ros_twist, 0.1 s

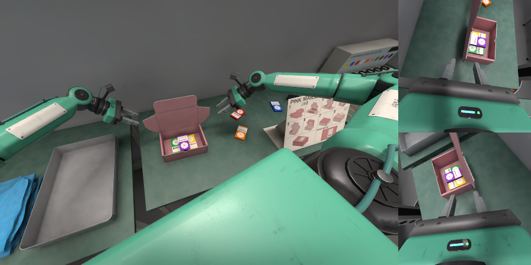R 532 -383 204, 28 66 -70, 90 -44 -6, 44. L 661 4 209, -14 -68 -72, -98 20 0, 44. Base. Head -29 52. Camera 121 -39 683, 54 -30 -79, -48 -88 0

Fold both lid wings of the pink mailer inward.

right_twist: {linear: {x: 0.106, y: -0.012, z: -0.048}, angular: {x: 0.17, y: -0.29, z: 0.60}}
right_gripper: {position: 0.044}
left_twist: {linear: {x: 0.006, y: 0.001, z: -0.004}, angular: {x: 0.00, y: 0.00, z: 0.00}}
left_gripper: {position: 0.044}
cmd_vel: {linear: {x: 0.000, y: 0.000}, angular: {z: 0.00}}
head: {pan: 0.00, tilt: 0.00}
